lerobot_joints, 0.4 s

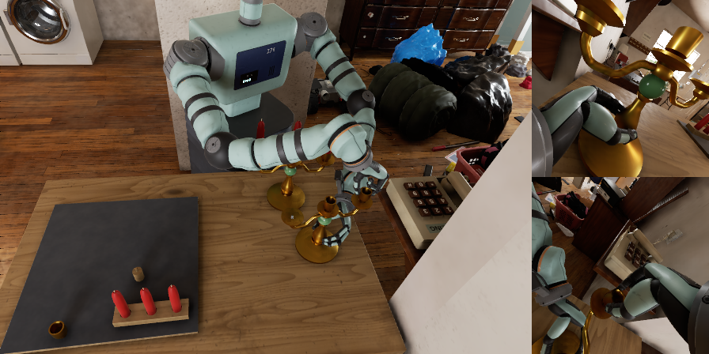R joints 73 28 -31 74 92 -95 21, 614 -51 194, 2 1 -100, 62 79 2, 14, tips 13 20 105, 13 56 106, 5 38 53. L joints 69 18 -79 57 31 12 114, 585 -138 51, -14 -95 -26, -99 15 1, 32, tips 13 -15 104, 18 -59 105, 4 -60 106. Torso joints 257. Base. Camera 884 -623 790, -53 47 -71, 61 79 7
{"right_j1.pos": 73.1, "right_j2.pos": 28.3, "right_j3.pos": -30.6, "right_j4.pos": 73.6, "right_j5.pos": 92.0, "right_j6.pos": -95.1, "right_j7.pos": 20.5, "right_grip.pos": 18, "right_thumb_x.pos": 12.9, "right_thumb_y.pos": 20.3, "right_thumb_z.pos": 104.6, "right_index_x.pos": 12.7, "right_index_y.pos": 56.1, "right_index_z.pos": 105.8, "right_middle_x.pos": 5.4, "right_middle_y.pos": 38.2, "right_middle_z.pos": 52.7, "left_j1.pos": 68.9, "left_j2.pos": 18.4, "left_j3.pos": -78.7, "left_j4.pos": 56.8, "left_j5.pos": 30.6, "left_j6.pos": 12.0, "left_j7.pos": 114.0, "left_grip.pos": 39, "left_thumb_x.pos": 12.9, "left_thumb_y.pos": -15.0, "left_thumb_z.pos": 104.5, "left_index_x.pos": 18.1, "left_index_y.pos": -58.7, "left_index_z.pos": 105.3, "left_middle_x.pos": 4.3, "left_middle_y.pos": -59.9, "left_middle_z.pos": 105.5, "t1.pos": 256.7, "forward.pos": 0.0, "left.pos": 0.0, "turn_left.pos": 0.0}

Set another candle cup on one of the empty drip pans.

{"right_j1.pos": 72.6, "right_j2.pos": 28.1, "right_j3.pos": -30.7, "right_j4.pos": 73.6, "right_j5.pos": 91.6, "right_j6.pos": -94.6, "right_j7.pos": 20.2, "right_grip.pos": 0, "right_thumb_x.pos": 13.5, "right_thumb_y.pos": 21.6, "right_thumb_z.pos": 104.2, "right_index_x.pos": 13.2, "right_index_y.pos": 54.4, "right_index_z.pos": 105.3, "right_middle_x.pos": 5.4, "right_middle_y.pos": 37.7, "right_middle_z.pos": 53.4, "left_j1.pos": 69.0, "left_j2.pos": 18.3, "left_j3.pos": -78.7, "left_j4.pos": 56.7, "left_j5.pos": 30.6, "left_j6.pos": 12.0, "left_j7.pos": 114.0, "left_grip.pos": 21, "left_thumb_x.pos": 15.9, "left_thumb_y.pos": -36.0, "left_thumb_z.pos": 99.5, "left_index_x.pos": 17.3, "left_index_y.pos": -47.0, "left_index_z.pos": 102.3, "left_middle_x.pos": 3.8, "left_middle_y.pos": -53.3, "left_middle_z.pos": 103.5, "t1.pos": 256.7, "forward.pos": 0.0, "left.pos": 0.0, "turn_left.pos": 0.0}
